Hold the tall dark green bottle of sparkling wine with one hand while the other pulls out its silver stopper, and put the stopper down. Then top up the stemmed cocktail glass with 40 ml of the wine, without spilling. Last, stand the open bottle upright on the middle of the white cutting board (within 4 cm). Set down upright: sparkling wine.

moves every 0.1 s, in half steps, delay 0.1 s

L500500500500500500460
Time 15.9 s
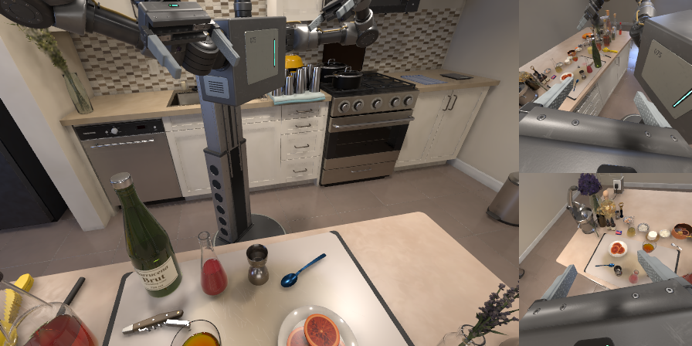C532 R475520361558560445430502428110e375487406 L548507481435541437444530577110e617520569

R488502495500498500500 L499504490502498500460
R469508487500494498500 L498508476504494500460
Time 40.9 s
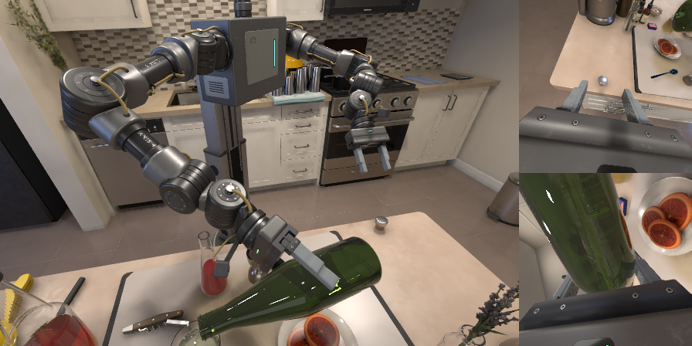C532 R519595306574536443479593531080e419534364 L579599398512564424401500484062e597550509

hold
hold
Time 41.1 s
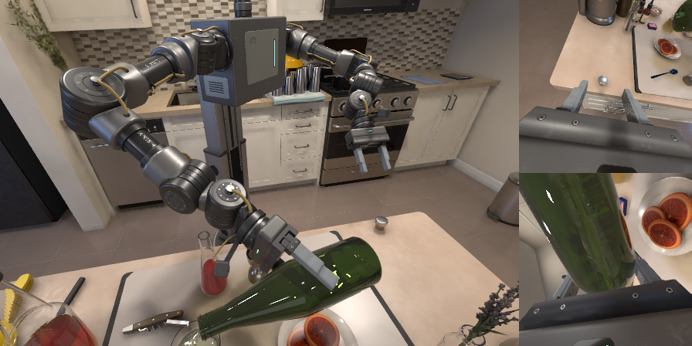C532 R519595306574536443479593531080e419534364 L579599398512564424401500484062e597550509

R500490504
hold
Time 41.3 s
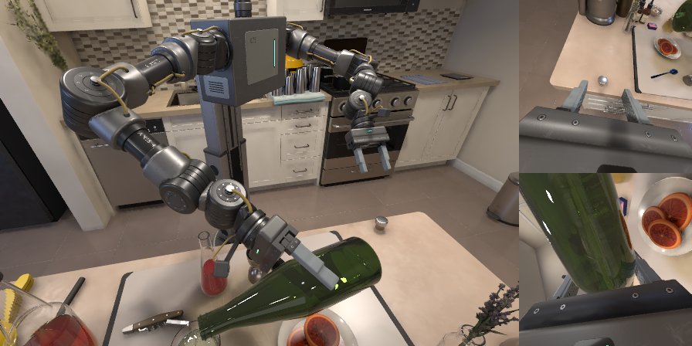C532 R519595306574536443479593531080e419534364 L579599398512564424401500484062e597550509

hold
hold
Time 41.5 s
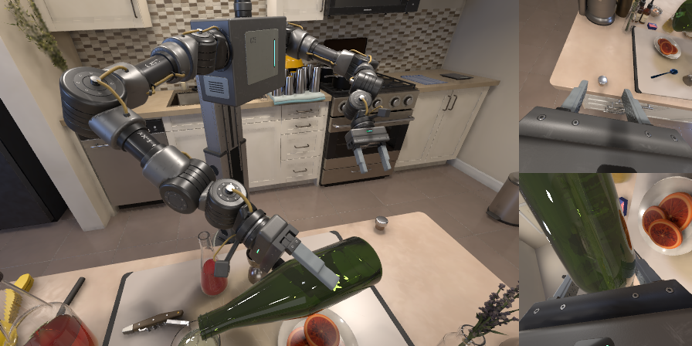C532 R520594306574536443479593531080e419534364 L579599398512564424401500484062e597550509

hold
hold
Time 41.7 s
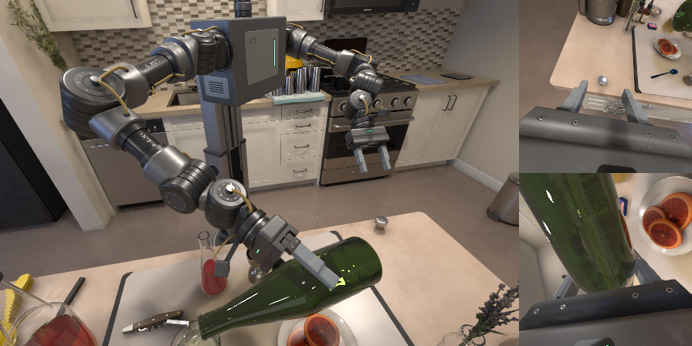C532 R520594306574536443479593531080e419534364 L579599398512564424401500484062e597550509

hold
hold
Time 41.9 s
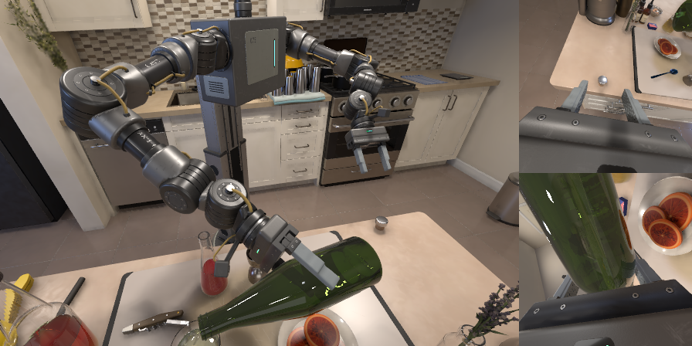C532 R520594306574536443479593531080e419534364 L579599398512564424401500484062e597550509

hold
hold
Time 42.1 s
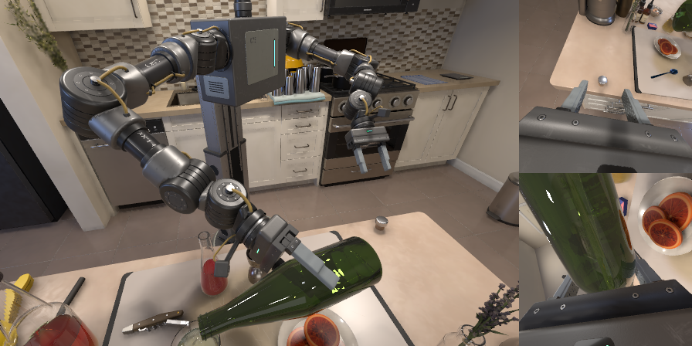C532 R520594306574536443479593531080e419534364 L579599398512564424401500484062e597550509

hold
hold
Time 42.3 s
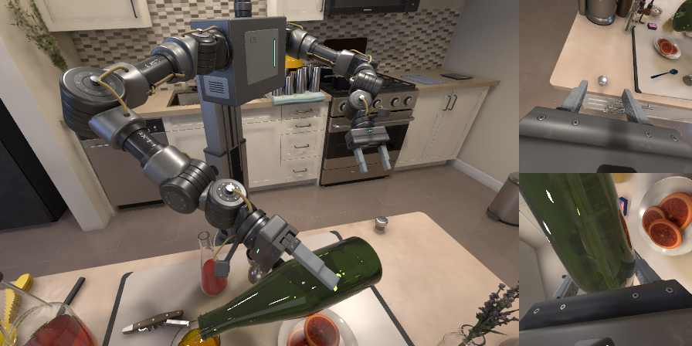C532 R520594306574536443479593531080e419534364 L579599398512564424401500484062e597550509

hold
hold
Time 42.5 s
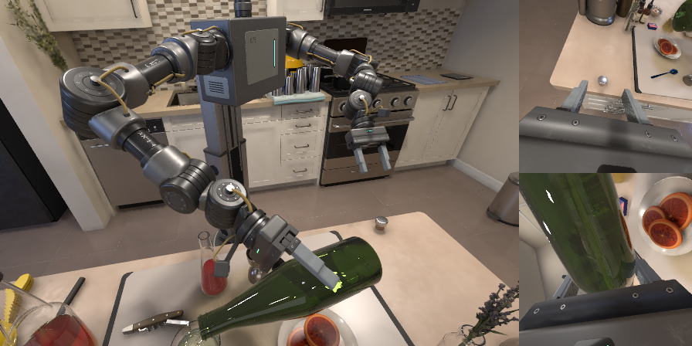C532 R520594306574536443479593531080e419534364 L579599398512564424401500484062e597550509

hold
hold
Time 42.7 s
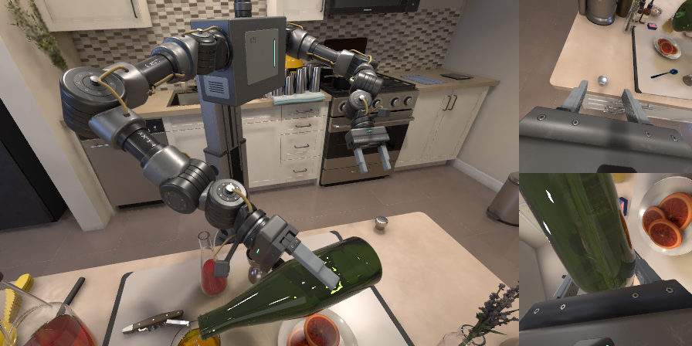C532 R520594306574536443479593531080e419534364 L579599398512564424401500484062e597550509

hold
hold
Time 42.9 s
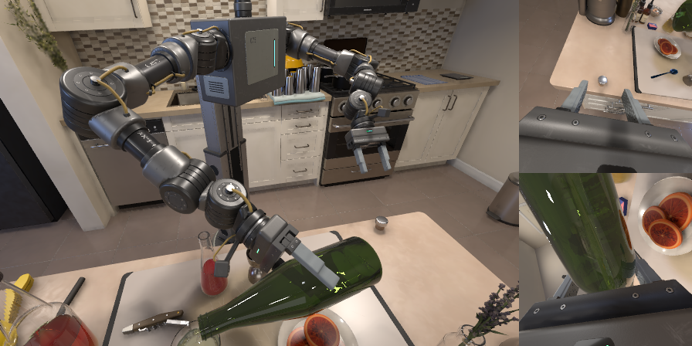C532 R520594306574536443479593531080e419534364 L579599398512564424401500484062e597550509

hold
hold
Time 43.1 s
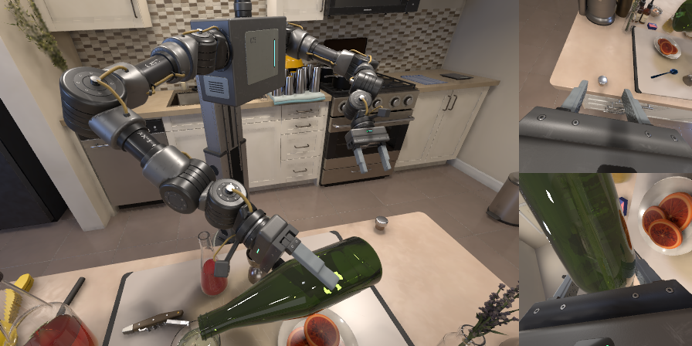C532 R520594306574536443479593531080e419534364 L579599398512564424401500484062e597550509

hold
hold
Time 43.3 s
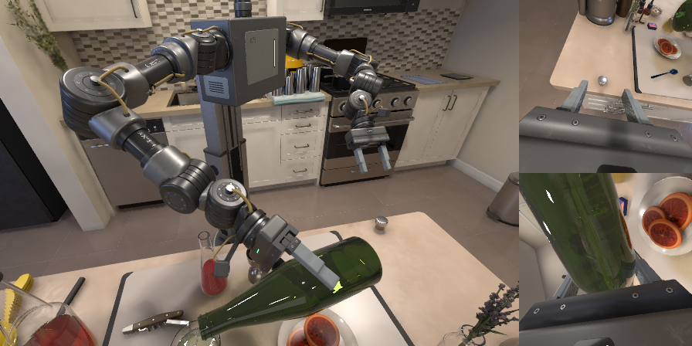C532 R520594306574536443479593531080e419534364 L579599398512564424401500484062e597550509

hold
hold
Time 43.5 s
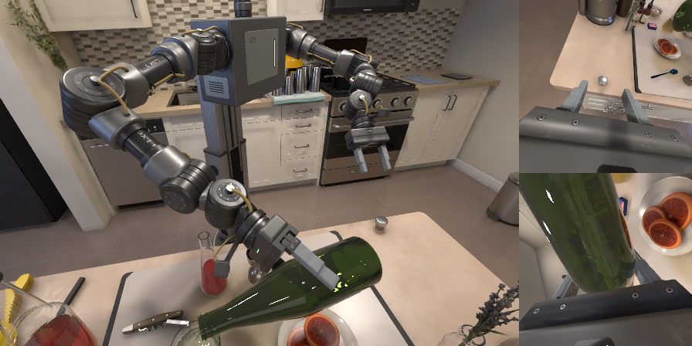C532 R520594306574536443479593531080e419534364 L579599398512564424401500484062e597550509

hold
hold
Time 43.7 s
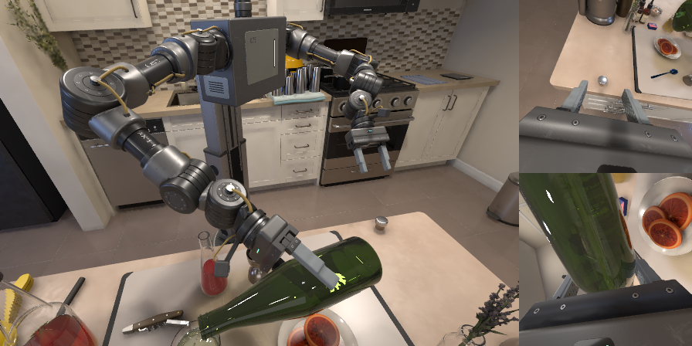C532 R520594306574536443479593531080e419534364 L579599398512564424401500484062e597550509

hold
hold
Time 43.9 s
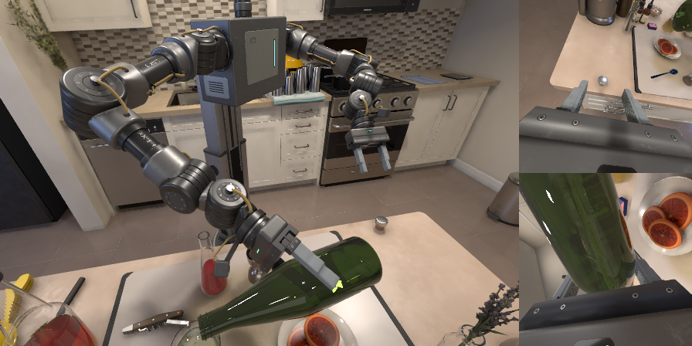C532 R520594306574536443479593531080e419534364 L579599398512564424401500484062e597550509

hold
hold
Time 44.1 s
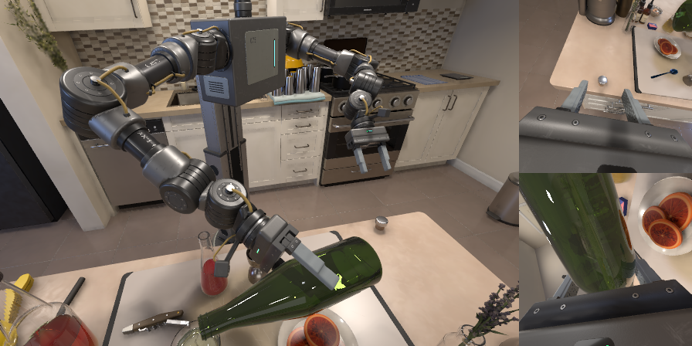C532 R520594306574536443479593531080e419534364 L579599398512564424401500484062e597550509

R498500504497500506500
R496512504493500513500
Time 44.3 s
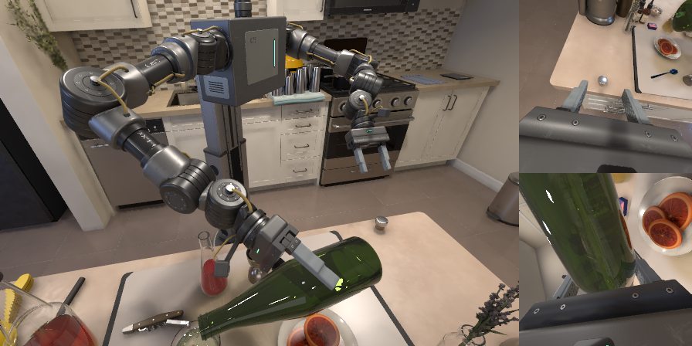C532 R520594306574536443479593531080e419534364 L579599398512564424401500484062e597550509

R494522503490500521500
R488528503487502527500
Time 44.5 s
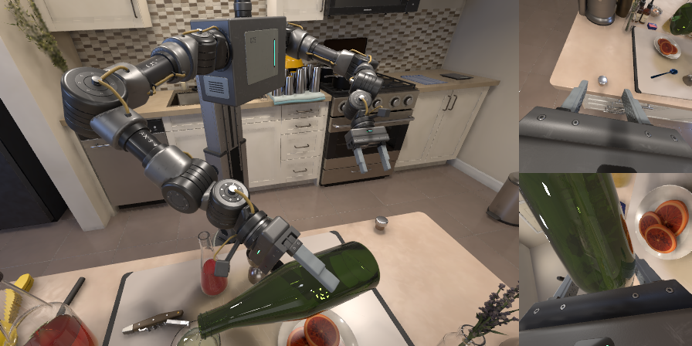C532 R519597305571539442472592528080e419534364 L579599398512564424401500484062e597550509

R481516506485502531500
R475500512487500531500
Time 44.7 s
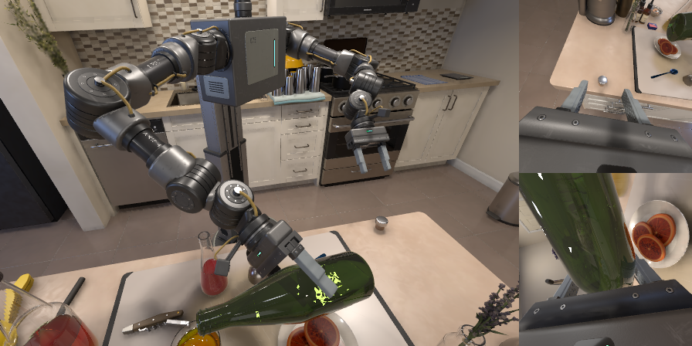C532 R518601305565545439462589524080e421534363 L579599398512564424401500484062e597550509

R471488511487500531500
R469486511487502531500
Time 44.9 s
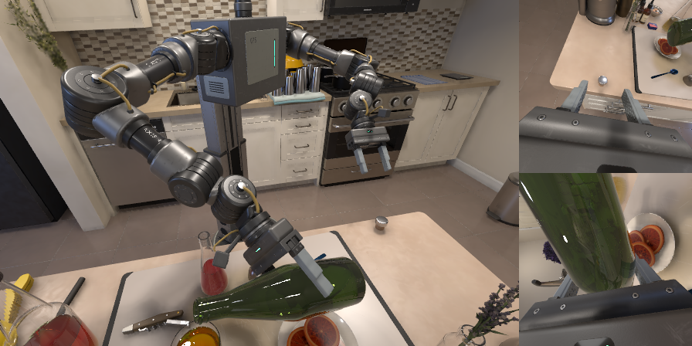C532 R515601306560550437451585520080e420533363 L579599398512564424401500484062e597550509

R469486511487502531500
R471488511487502531500
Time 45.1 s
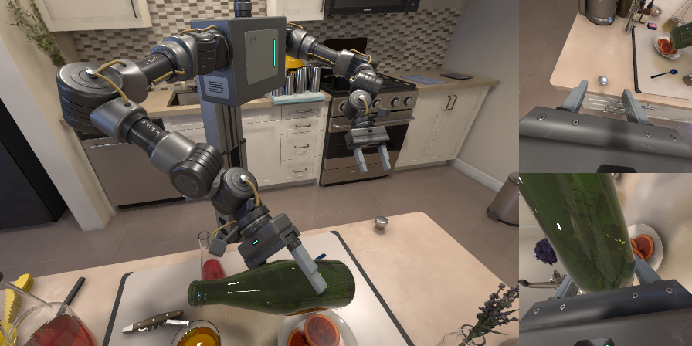C532 R512601307553554434440579516080e419531364 L579599398512564424401500484062e597550509

R471490511487502531500
R471490511487502531500e506488499
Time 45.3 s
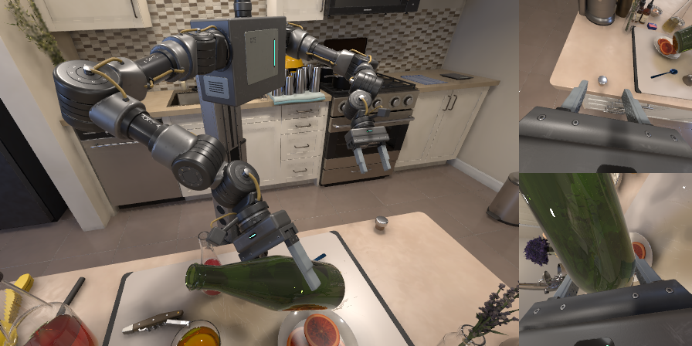C532 R508600308545556431431571513080e419530364 L579599398512564424401500484062e597550509

R469488511485502531500e506486497
R469490513485502531500
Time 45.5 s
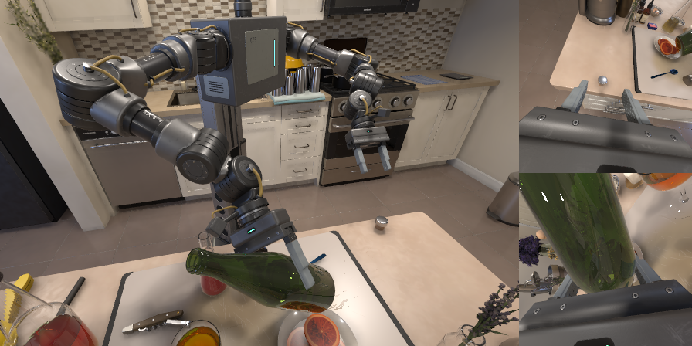C532 R505600308538558428423563510080e419529363 L579599398512564424401500484062e597550509

R469492511487502533500
R469492511487502533500
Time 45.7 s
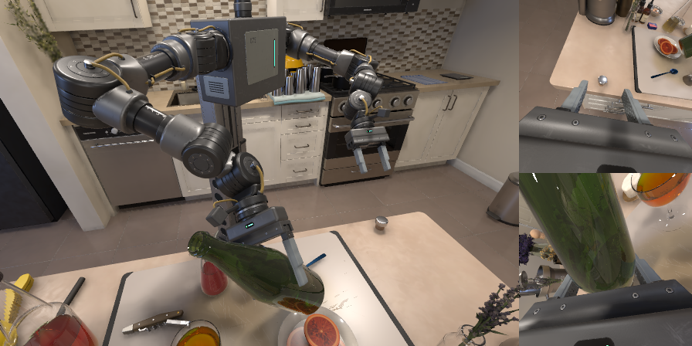C532 R502599309530558425416553508080e420528363 L579599398512564424401500484062e597550509

R469492509487502533500
R469494511487502531500
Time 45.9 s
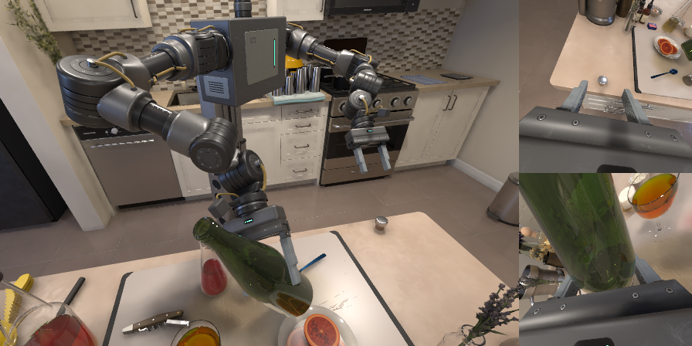C532 R498599310522558422410543506080e422528362 L579599398512564424401500484062e597550509

R469494511487502533500
R471498511485502533500
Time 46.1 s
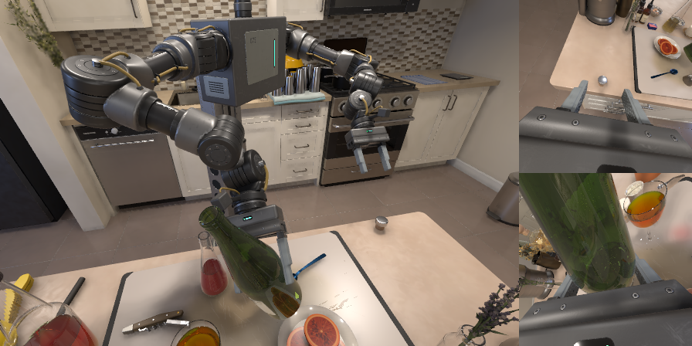C532 R495599310515556419405532504080e425528362 L579599398512564424401500484062e597550509

R477510508485502533500
R485524505487502533500
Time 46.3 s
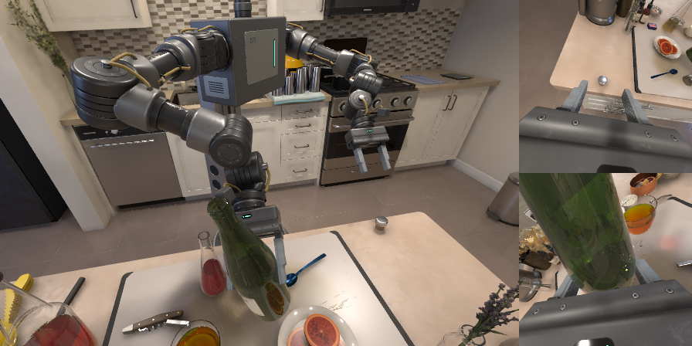C532 R492600311508553416402520503080e429528361 L579599398512564424401500484062e597550509

R492530503489502529500
R496532504490502523500
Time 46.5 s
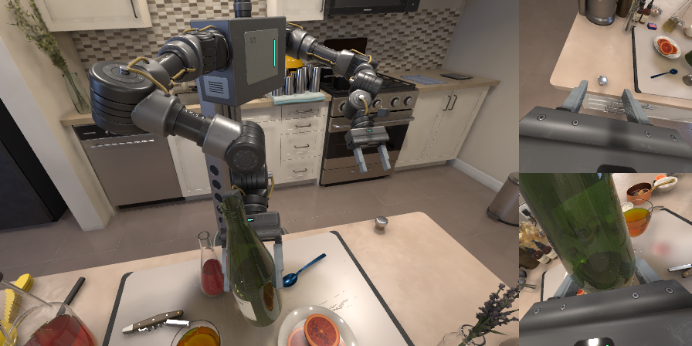C532 R491603311501550414400508503080e436531360 L579599398512564424401500484062e597550509

R496528504493502513500
R495520506
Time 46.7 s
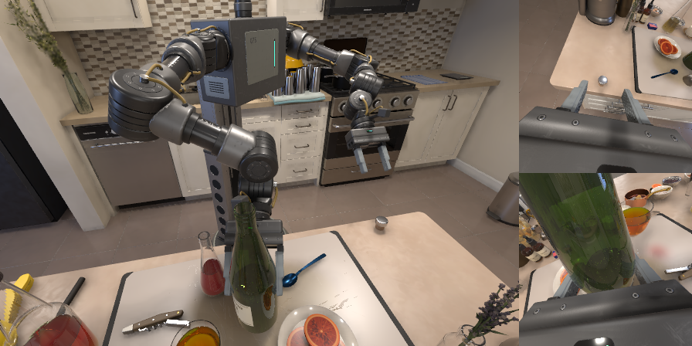C532 R491607311497547412400501504080e442534359 L579599398512564424401500484062e597550509

R493508505
R497498506
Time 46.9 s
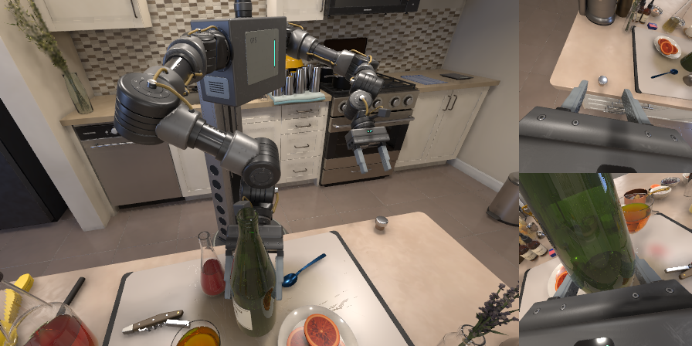C532 R491609311496547412400500504080e444536359 L579599398512564424401500484062e597550509

hold
R500494502500500502500
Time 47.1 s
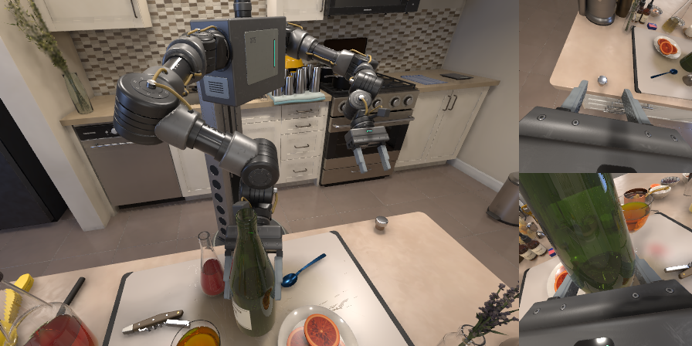C532 R490610311497547412400500504080e444536359 L578599398512564424401500484062e597550509

hold
hold
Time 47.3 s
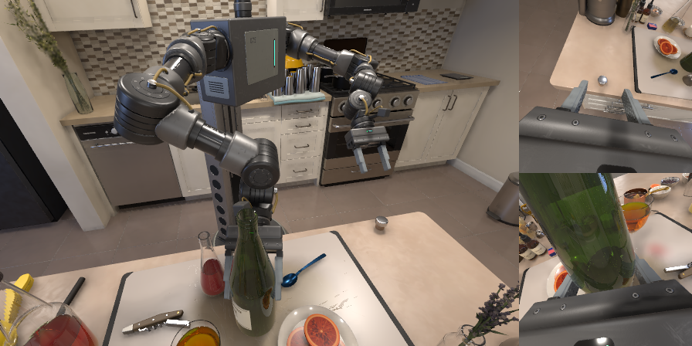C532 R491610311496547412400500504080e444536359 L579599398512564424401500484062e597550509

R500494504
hold
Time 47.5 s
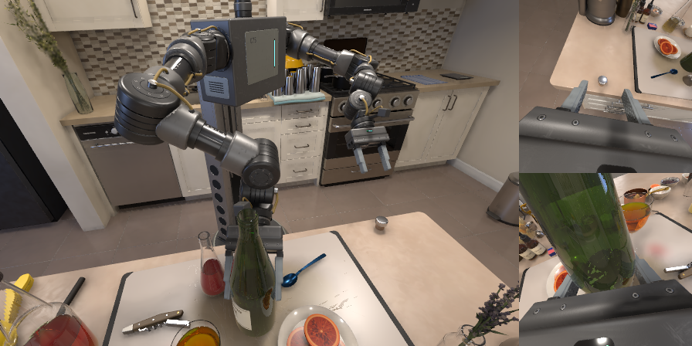C532 R491610311496547412400500504080e445536359 L579599398512564424401500484062e597550509

hold
hold
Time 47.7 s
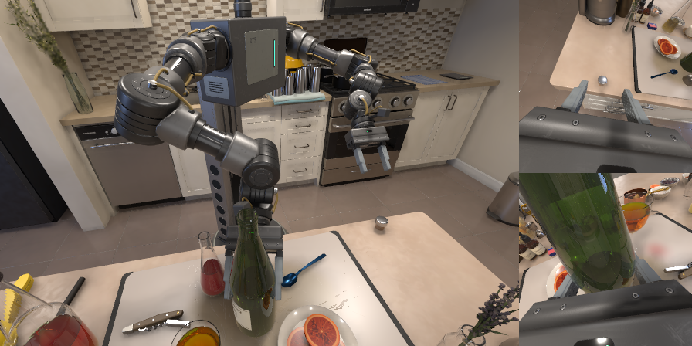C532 R490610311496547412400500504080e445536359 L579599398512564424401500484062e597550509

hold
hold
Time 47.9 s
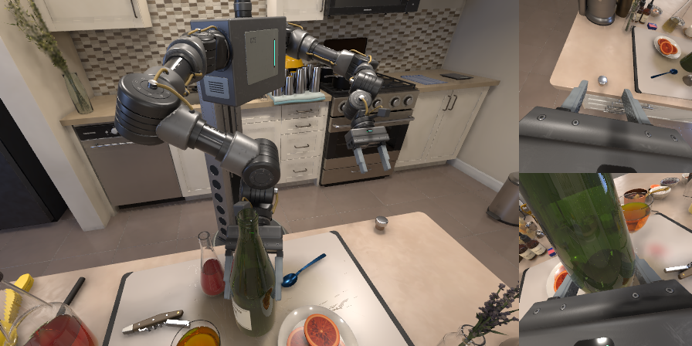C532 R491610311496547412400499504080e445536359 L579599398512564424401500484062e597550509

hold
hold
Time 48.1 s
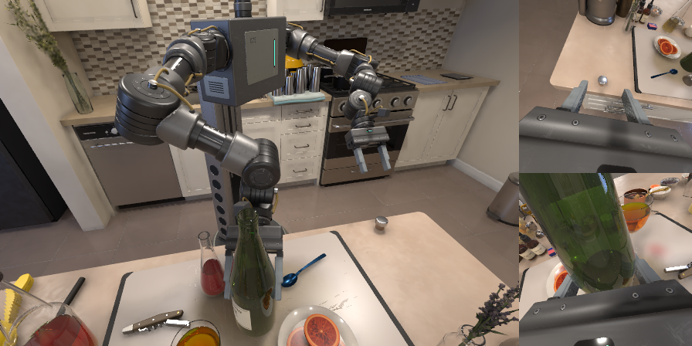C532 R491610311496547412400500504080e445536359 L579599398512564424401500484062e597550509

hold
hold
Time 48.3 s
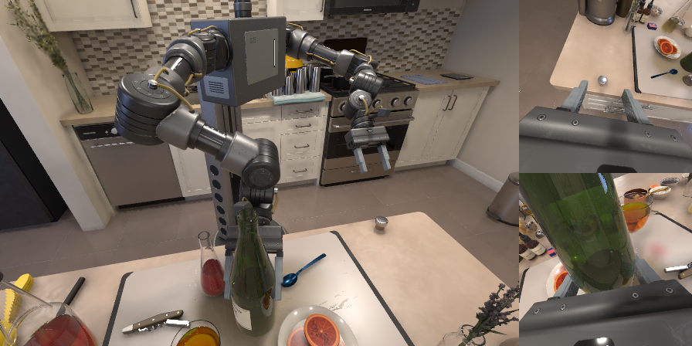C532 R490610311496547412400500504080e445536359 L579599398512564424401500484062e597550509

hold
hold
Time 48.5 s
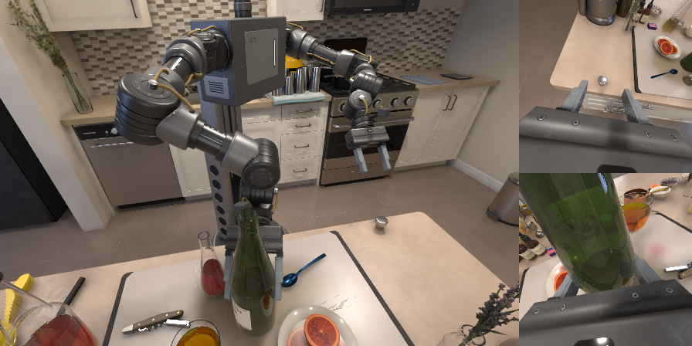C532 R491610311496547412400500504080e445536359 L579599398512564424401500484062e597550509

R500498504
R500504504
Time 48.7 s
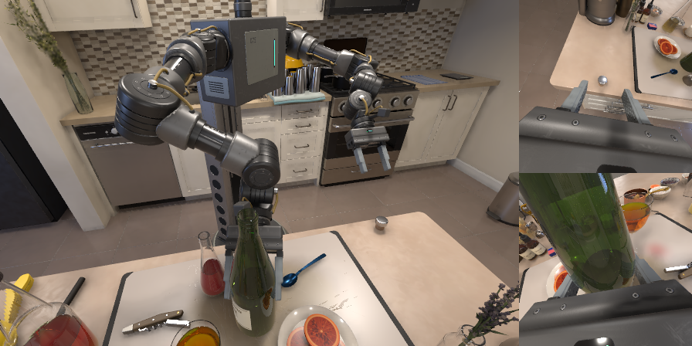C532 R490610311496547412400500504080e445536359 L579599398512564424401500484062e597550509

R500494504
hold
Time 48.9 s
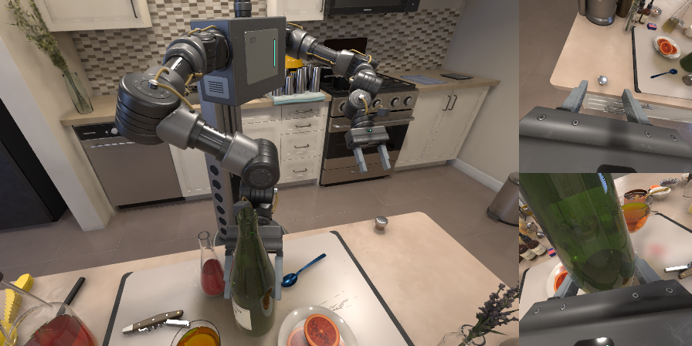C532 R490610311496546411400500504080e445536359 L579599399512564424401500484062e597550509

hold
hold
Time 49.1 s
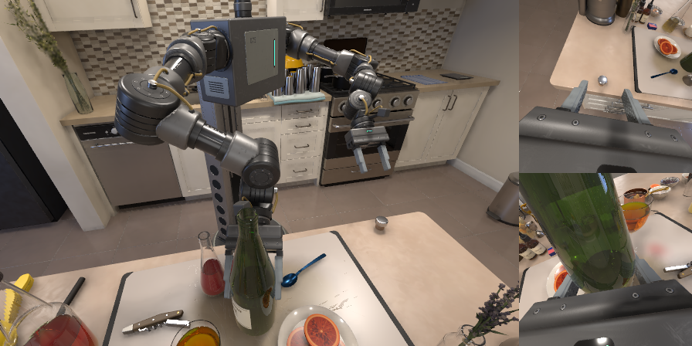C532 R490610311496547412400500504080e445536359 L579599398512564424401500484062e597550509

hold
hold
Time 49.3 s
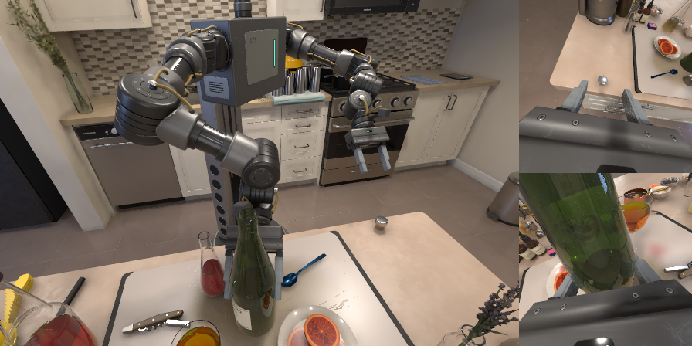C532 R490610311496547412400500504080e445536359 L579599398512564424401500484062e597550509

R500498502500500500519
hold
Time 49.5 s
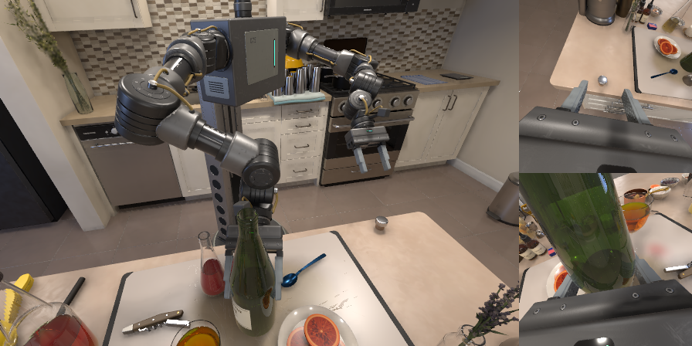C532 R490610311496547412400500504080e445536359 L579599398512564424401500484062e597550509

hold
hold
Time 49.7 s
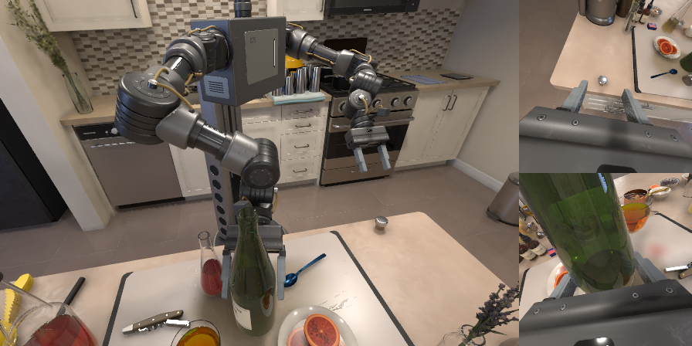C532 R491609311496546411400500504097e445536359 L579599399512564424401500484062e597550509

R500496500
R500478498
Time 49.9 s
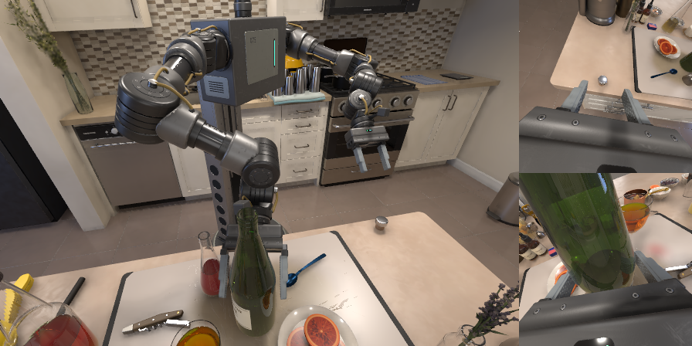C532 R490609311496547412400500504099e445536359 L579599399512564424401500484062e597550509

R500454500502498500500
R498438516508488503500
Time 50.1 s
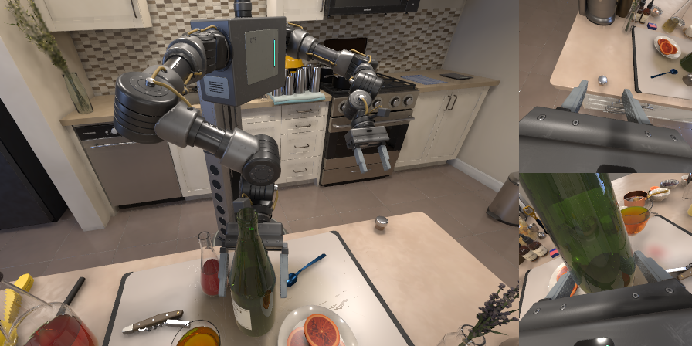C532 R491606311496547412400500504099e444535359 L579599398512564424401500484062e597550509

R495434534514478503500
R494450546518472504500
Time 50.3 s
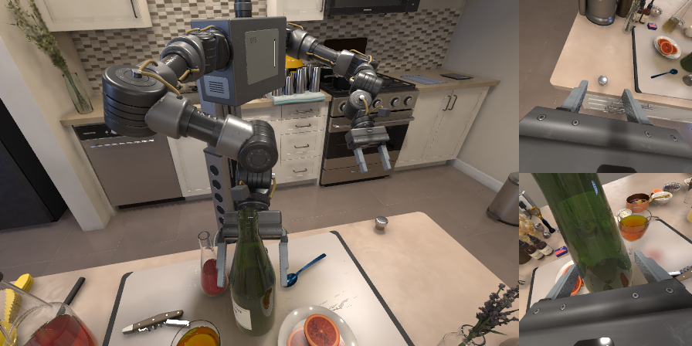C532 R491599313501550413400498498099e440532359 L579599398512564424401500484062e597550509

R493468554522470504500
R495476558522466506500
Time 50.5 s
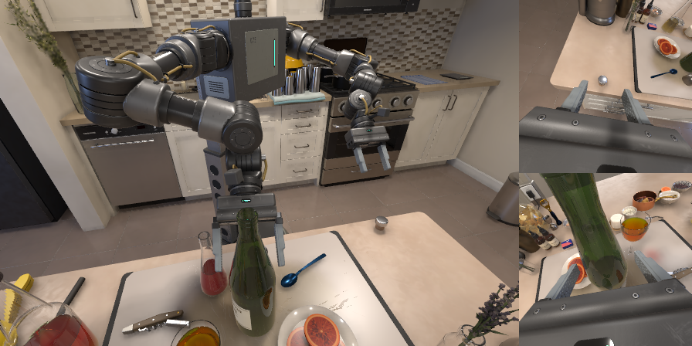C532 R490595318509556418401498488099e431528360 L579599399512564424401500484062e597550509

R499476556522466504500
R499476554520468504500
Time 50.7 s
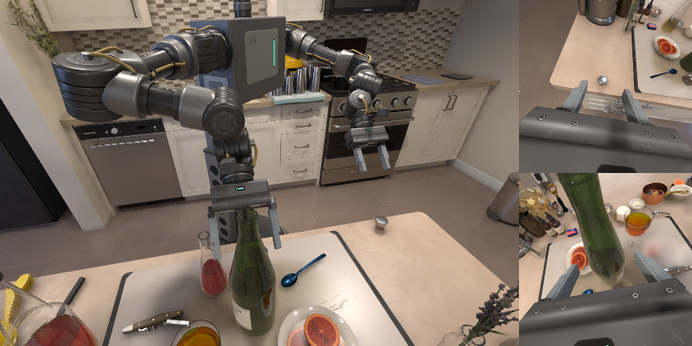C532 R489592324517562424403497476099e422526362 L578599398512564424401500484062e597550509

R497480550520472504500
R496486538516478503500
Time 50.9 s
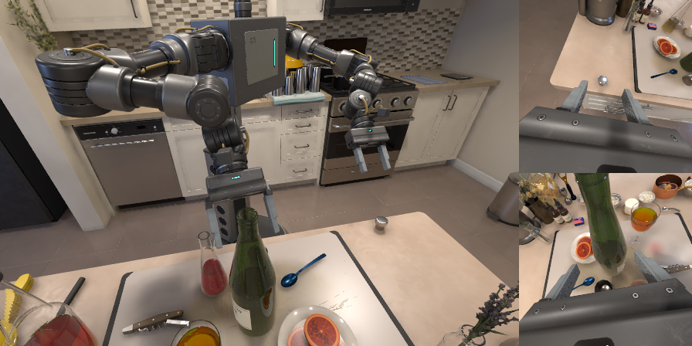C532 R489590330525568431406498465099e415525365 L579599398512564424401500484062e597550509

R498490526510486501500
R499496514506492501500
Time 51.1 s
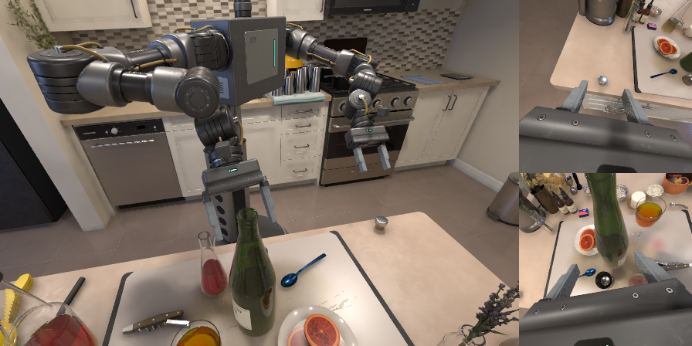C532 R489588333528571436409499458099e410524367 L579599399512564424401500484062e597550509

hold
hold
